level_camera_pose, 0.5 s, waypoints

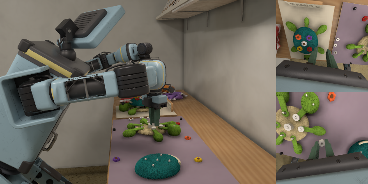R 60 338 1036, 1 100 -1, 60 -1 -80, 20. L 37 248 1483, 0 100 -1, -5 -1 -100, 28. Base. Camera 440, -1 19 98, 100 3 0
R515585509501600499560499420020 L509562621500600499495499400028 B500500500

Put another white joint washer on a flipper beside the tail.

R500587534501600499560499420000
